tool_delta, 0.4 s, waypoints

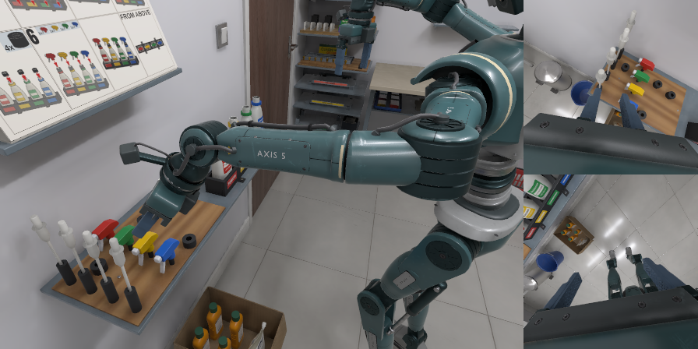R 276 256 958, 0 100 0, 79 0 62, 110. L -207 384 408, -61 79 3, 7 1 100, 34. Base. Camera 611, 0 56 83, 100 -1 0

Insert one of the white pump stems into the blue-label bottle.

R500500500 L521474530496513504500 B500500500
